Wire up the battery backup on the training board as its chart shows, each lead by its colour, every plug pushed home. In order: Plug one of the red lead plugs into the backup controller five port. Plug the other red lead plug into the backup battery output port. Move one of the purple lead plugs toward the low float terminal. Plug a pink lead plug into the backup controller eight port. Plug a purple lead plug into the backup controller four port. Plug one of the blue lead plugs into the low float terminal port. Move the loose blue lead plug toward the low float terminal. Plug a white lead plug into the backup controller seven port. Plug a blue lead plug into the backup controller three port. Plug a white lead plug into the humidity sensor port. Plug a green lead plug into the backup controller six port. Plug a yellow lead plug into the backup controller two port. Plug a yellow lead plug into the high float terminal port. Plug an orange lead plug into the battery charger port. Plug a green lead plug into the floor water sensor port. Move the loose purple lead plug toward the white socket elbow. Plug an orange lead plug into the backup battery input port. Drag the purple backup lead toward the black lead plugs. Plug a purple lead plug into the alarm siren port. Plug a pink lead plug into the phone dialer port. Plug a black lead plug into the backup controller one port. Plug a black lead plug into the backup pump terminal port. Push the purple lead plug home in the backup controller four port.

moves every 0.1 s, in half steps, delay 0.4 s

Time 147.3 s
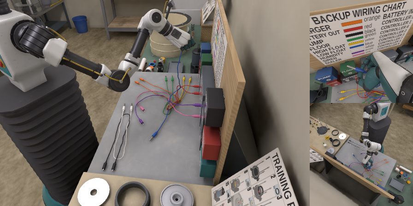C540 R537616492539577551573508432002t519533607i519555608m506545562r490543555l478542550e453631450

R474564390489528504500
R475562401490528502500
R477562408490528502500
R477568405489530501500
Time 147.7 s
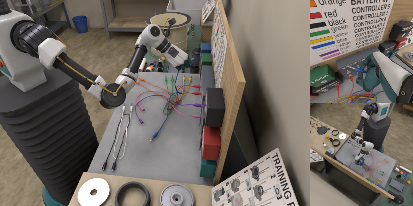C540 R534630467544581538559506419002t519533607i519555608m506545562r490543555l478542550e452630420

R477574402489534501500
R479572409487536499500
R481570419487536499500t502518489i505480486
R482572426484536500500t502518488i505480485
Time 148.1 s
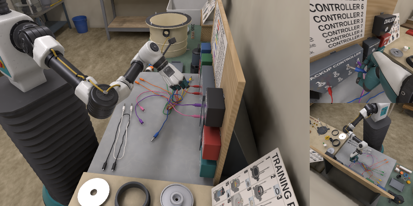C540 R529644446549584523541501409002t519533607i519555608m506545562r490543555l478542550e450615394

R485580423480542498500
R487592424479546497500
R493592435480540498500t501518488
R502582449482528500500
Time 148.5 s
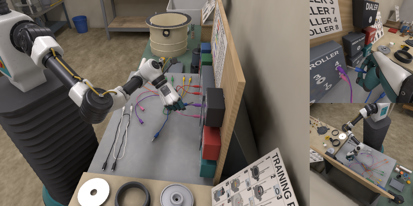C540 R526659427553585503518492402002t519533607i519555608m506545562r490543555l478542550e446614388

R513560467487514499500
R519540482491506498500
R512516495496500499500
R503502500
